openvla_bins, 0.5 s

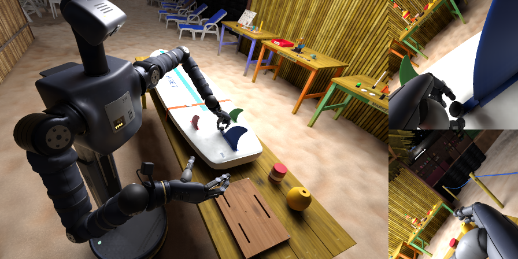R 43 116 559, 52 -43 74, 84 40 -35, 96, tips 15 -12 123, 21 106 124, 4 106 125, -13 107 122, -28 104 102. L 182 -12 1218, -8 77 64, -95 12 -28, 22, tips 15 -22 124, 15 -73 126, 6 -43 74, -10 -40 66, -21 -39 60. Base. Camera 895, 9 -76 -64

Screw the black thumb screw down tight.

128 128 128 128 128 128 255 128 128 128 128 128 128 128 128 128 128 128 128 128 128 128 128 128 128 128 128 128 36 128 124 128 128 134 128 128 128 128 128 128 128 128 128 128 128 128 128
